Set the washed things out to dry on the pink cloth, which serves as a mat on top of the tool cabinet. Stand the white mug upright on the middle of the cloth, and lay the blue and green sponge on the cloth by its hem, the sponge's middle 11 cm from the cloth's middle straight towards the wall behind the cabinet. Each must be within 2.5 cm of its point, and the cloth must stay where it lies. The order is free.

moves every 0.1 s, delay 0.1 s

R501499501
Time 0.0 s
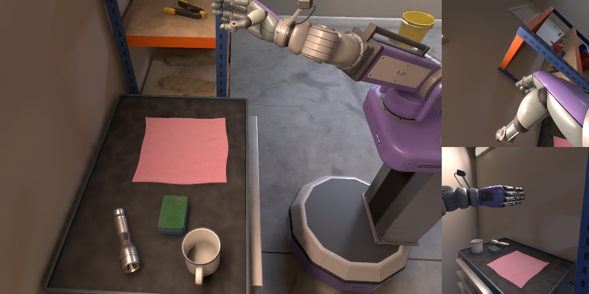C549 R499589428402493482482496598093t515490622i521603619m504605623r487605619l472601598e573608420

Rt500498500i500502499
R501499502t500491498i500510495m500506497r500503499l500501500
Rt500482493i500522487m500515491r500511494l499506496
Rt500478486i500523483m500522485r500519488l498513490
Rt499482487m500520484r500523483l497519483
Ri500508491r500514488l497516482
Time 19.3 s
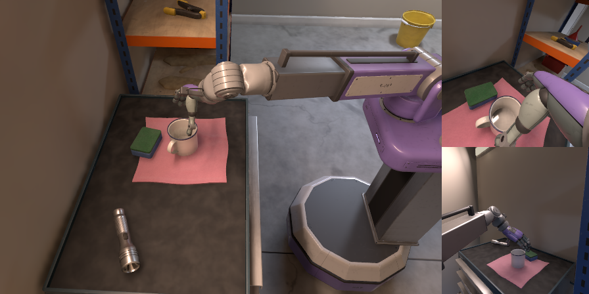C549 R473657418465593487465500594093t514482618i521614612m504611619r488612616l472606595e526618409

R540472505i500498502l500501499
R533480505i500498502
R523486504
R512492502
hold
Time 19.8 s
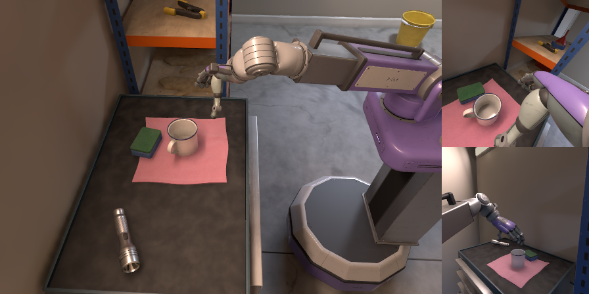C549 R488645420464592487465500594093t515482618i521612615m504612618r488613615l472608594e542608411

hold
hold
hold
hold
hold
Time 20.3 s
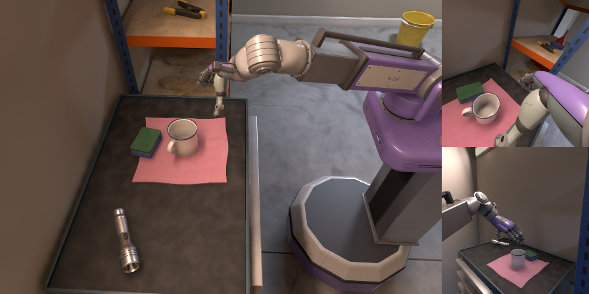C549 R490644420465593487465500594093t515482618i521611615m504612618r488613615l472609594e543607411

hold
hold
hold
hold
hold
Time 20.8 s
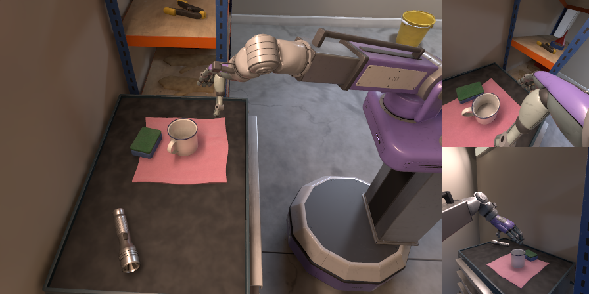C549 R490644420465593487465500594093t515482618i521611615m504612618r488613615l472609594e543607411

done
